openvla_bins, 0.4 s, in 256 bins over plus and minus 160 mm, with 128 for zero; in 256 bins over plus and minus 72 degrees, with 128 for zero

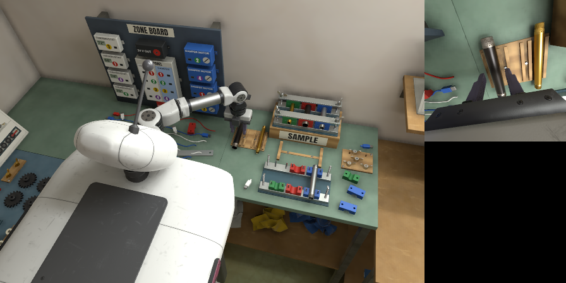R 116 -49 1517, 8 64 77, 95 18 -25, 42. Base. Camera 2034, -8 -64 -76

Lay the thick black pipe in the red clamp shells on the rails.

129 137 139 128 128 128 98 128 128 128
